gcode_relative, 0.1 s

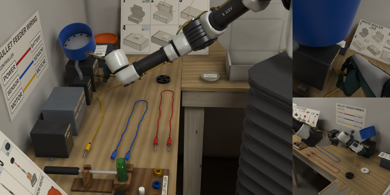R 220 -782 40, 13 -38 -91, -65 -73 21, 2, tips 17 34 106, 18 57 108, 6 45 63, -10 43 56, -22 42 51. Base. Camera 883 451 809, -49 -69 -53, -80 59 -4

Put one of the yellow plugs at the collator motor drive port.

G91 G1 X1.3 Y-1.7 Z-0.6 A0.0 B0.0 C0.0 S0.0
M100 (thumb) 0.7 2.1 -1.0
M100 (index) 0.7 -1.6 -1.5
